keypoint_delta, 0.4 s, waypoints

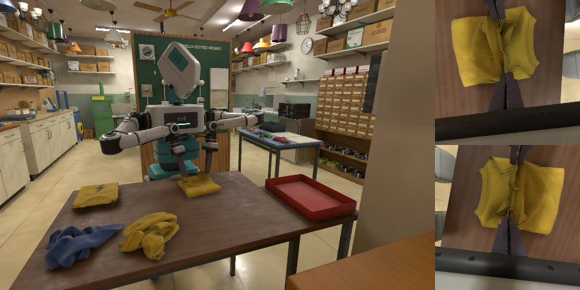R -178 436 1095, 23 97 -4, 43 -14 -89, 3. L -56 436 1153, -11 97 -21, -44 14 89, 4. Base. Camera 1306, 0 24 97, 100 0 0

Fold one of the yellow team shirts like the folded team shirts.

R492533516502499496498500504 L492533517502499495498500503
